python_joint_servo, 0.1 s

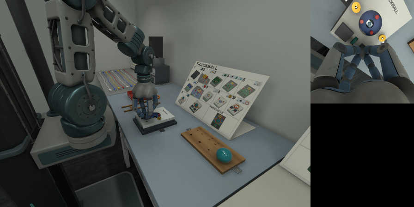R joints 85 -113 2 132 0 46 117, 319 -35 889, 0 0 -100, 2 -100 0, 18, tips 0 -18 157, 18 0 158, 0 19 158, -18 0 158. Torso joints 551. Base. Camera 122 -572 1224, 37 81 -45, 90 -43 -2
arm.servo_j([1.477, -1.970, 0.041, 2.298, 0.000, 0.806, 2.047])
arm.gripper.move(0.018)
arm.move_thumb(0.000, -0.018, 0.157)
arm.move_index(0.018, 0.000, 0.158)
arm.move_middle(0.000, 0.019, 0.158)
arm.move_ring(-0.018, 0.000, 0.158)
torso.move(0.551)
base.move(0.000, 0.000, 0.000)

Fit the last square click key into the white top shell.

arm.servo_j([1.477, -1.967, 0.051, 2.303, -0.003, 0.791, 2.046])
arm.gripper.move(0.003)
arm.move_thumb(0.000, -0.011, 0.154)
arm.move_index(0.007, 0.000, 0.153)
arm.move_middle(0.000, 0.007, 0.153)
arm.move_ring(-0.007, 0.000, 0.153)
